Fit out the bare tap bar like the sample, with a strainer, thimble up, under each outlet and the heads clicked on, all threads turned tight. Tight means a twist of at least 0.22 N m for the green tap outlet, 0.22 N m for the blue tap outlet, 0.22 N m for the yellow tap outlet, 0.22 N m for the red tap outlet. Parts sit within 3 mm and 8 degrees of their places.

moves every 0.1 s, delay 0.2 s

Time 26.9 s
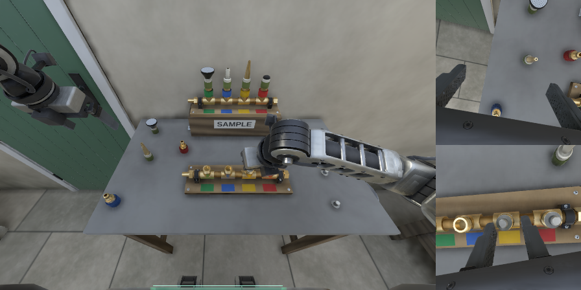C550 R532601310496593537599500512034e601568276 L414575326501594534600500499110e374552254 E500549

R554497499499508500500
R555500500499509500500
R555501501499509500500
R555501501499510500500
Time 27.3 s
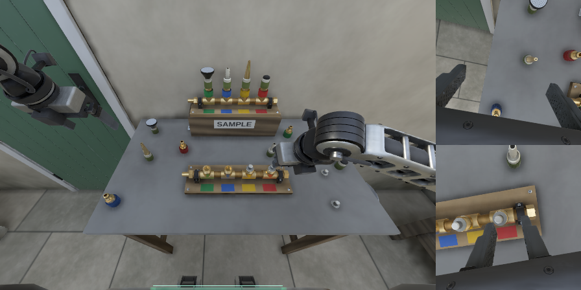C550 R553600310499593536600500501034e618558260 L414575326501594534600500499110e374552254 E500549

R556501501498510500500
R555502501498509500500
R555504502499509499500
R550513505499509499500
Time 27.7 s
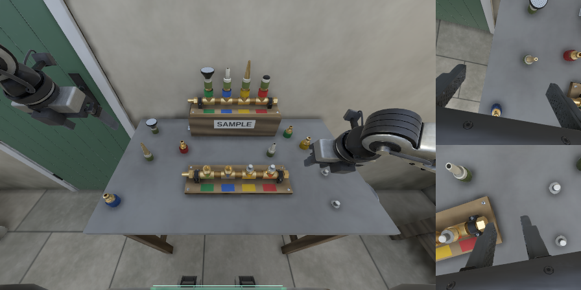C550 R580601310505594533599500485034e627544242 L414575326501594534600500499110e374552254 E500549

R541525509499508500500
R529531510500505500500
R516529509500503500500
R506520506
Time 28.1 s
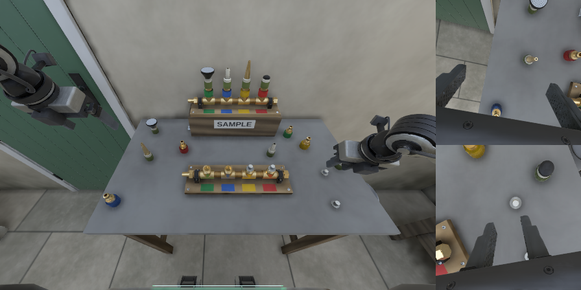C550 R596611314508595532597500475034e628539237 L414575326501594534600500499110e374552253 E500549

R501508503
hold
hold
hold
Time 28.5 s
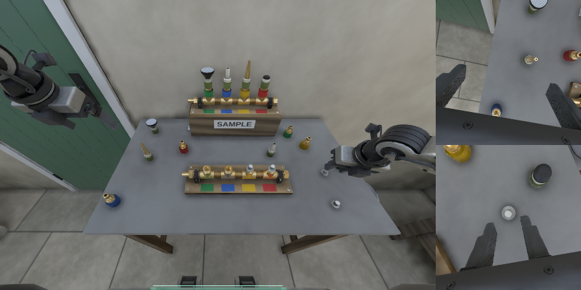C550 R596615315508595531597500475034e628542238 L414575326501594534600500499110e374552254 E500549

R501508503
R501516506
R501520507
R501519507
R502515505
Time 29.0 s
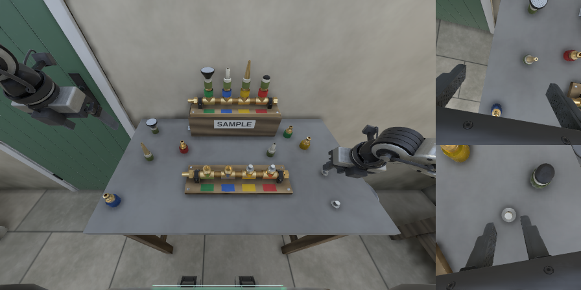C550 R597619316508595531597500475034e627546240 L414575326501594534600500499110e374552254 E500549

R501511504
R500506502
hold
hold
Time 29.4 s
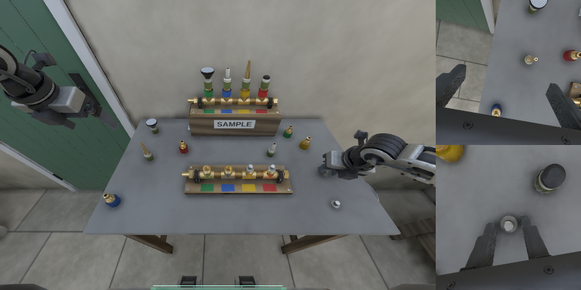C550 R597625319508595531597500475034e626549242 L414575326501594534600500499110e374552254 E500549

hold
hold
R500500500500500500476
hold
hold
